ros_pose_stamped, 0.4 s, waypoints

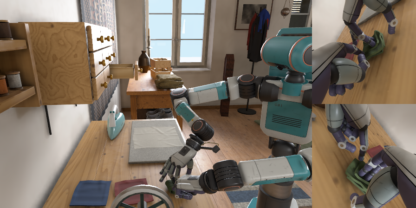R 559 -264 23, 13 -3 -99, 96 -23 13, 37, tips 16 15 122, 21 68 123, 4 68 123, -14 120 112, -32 109 94. L 632 -194 17, 10 -18 -98, 3 98 -18, 0, tips 33 -78 94, 29 -108 116, 5 -29 74, -8 -26 69, -19 -28 64. Camera 1149 123 570, -72 -62 -31, -65 76 0
right_pose: {position: {x: 0.5586, y: -0.2642, z: 0.0231}, orientation: {x: 0.783, y: 0.618, z: 0.043, w: 0.052}}
right_gripper: {position: 0.0374}
right_thumb: {thumb_x: 0.0162, thumb_y: 0.0154, thumb_z: 0.1219}
right_index: {index_x: 0.0214, index_y: 0.0680, index_z: 0.1230}
right_middle: {middle_x: 0.0038, middle_y: 0.0676, middle_z: 0.1229}
right_ring: {ring_x: -0.0141, ring_y: 0.1202, ring_z: 0.1123}
right_little: {little_x: -0.0318, little_y: 0.1087, little_z: 0.0936}
left_pose: {position: {x: 0.6320, y: -0.1936, z: 0.0175}, orientation: {x: 0.011, y: 0.995, z: -0.089, w: 0.050}}
left_gripper: {position: 0.0000}
left_thumb: {thumb_x: 0.0328, thumb_y: -0.0780, thumb_z: 0.0944}
left_index: {index_x: 0.0289, index_y: -0.1081, index_z: 0.1163}
left_middle: {middle_x: 0.0052, middle_y: -0.0292, middle_z: 0.0737}
left_ring: {ring_x: -0.0080, ring_y: -0.0260, ring_z: 0.0686}
left_little: {little_x: -0.0192, little_y: -0.0283, little_z: 0.0644}

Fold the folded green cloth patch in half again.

right_pose: {position: {x: 0.5579, y: -0.2643, z: 0.0206}, orientation: {x: 0.783, y: 0.619, z: 0.041, w: 0.051}}
right_gripper: {position: 0.0370}
right_thumb: {thumb_x: 0.0163, thumb_y: 0.0151, thumb_z: 0.1219}
right_index: {index_x: 0.0214, index_y: 0.0667, index_z: 0.1228}
right_middle: {middle_x: 0.0039, middle_y: 0.0678, middle_z: 0.1231}
right_ring: {ring_x: -0.0140, ring_y: 0.1201, ring_z: 0.1120}
right_little: {little_x: -0.0318, little_y: 0.1088, little_z: 0.0938}
left_pose: {position: {x: 0.6301, y: -0.2012, z: 0.0020}, orientation: {x: 0.011, y: 0.995, z: -0.089, w: 0.050}}
left_thumb: {thumb_x: 0.0331, thumb_y: -0.0777, thumb_z: 0.0947}
left_index: {index_x: 0.0290, index_y: -0.1101, index_z: 0.1157}
left_middle: {middle_x: 0.0052, middle_y: -0.0292, middle_z: 0.0736}
left_ring: {ring_x: -0.0085, ring_y: -0.0257, ring_z: 0.0691}
left_little: {little_x: -0.0185, little_y: -0.0289, little_z: 0.0647}
